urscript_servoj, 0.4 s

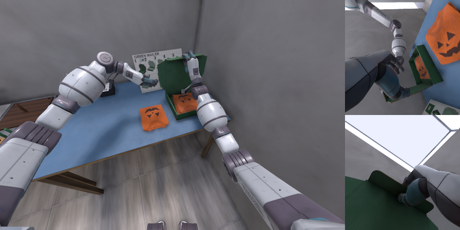R joints 54 12 -22 75 21 30 1, 948 -81 1125, 94 32 9, -9 -3 100, 0, tips 22 47 152, 31 65 154, 6 65 155. L joints 72 39 -41 79 115 -72 -138, 827 141 1037, 61 -62 -49, 72 69 2, 61, tips 22 -17 153, 30 -99 154, 6 -99 154. Torso joints 494. Base. Head 0 50. Camera 181 0 1457, 64 0 -77, 0 -100 0
servoj([0.9437, 0.2030, -0.3872, 1.3163, 0.3607, 0.5166, 0.0203]) # right
rq_move(255) # right
set_thumb([0.022, 0.047, 0.152]) # right
set_index([0.031, 0.065, 0.154]) # right
set_middle([0.006, 0.065, 0.155]) # right
servoj([1.2650, 0.6821, -0.7177, 1.3857, 2.0125, -1.2599, -2.4070]) # left
rq_move(123) # left
set_thumb([0.022, -0.017, 0.153]) # left
set_index([0.030, -0.099, 0.154]) # left
set_middle([0.006, -0.099, 0.154]) # left
set_torso([0.494])
set_base([0.000, 0.000, 0.0000])
set_head([0.0011, 0.8744])

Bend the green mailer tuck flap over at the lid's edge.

servoj([0.9558, 0.1945, -0.3997, 1.2611, 0.3553, 0.5466, 0.0287]) # right
set_thumb([0.024, 0.069, 0.143]) # right
set_index([0.029, 0.051, 0.147]) # right
set_middle([0.007, 0.052, 0.148]) # right
servoj([1.2687, 0.6792, -0.7181, 1.3797, 2.0127, -1.2625, -2.4084]) # left
set_index([0.030, -0.099, 0.155]) # left
set_base([0.000, 0.000, 0.0001])
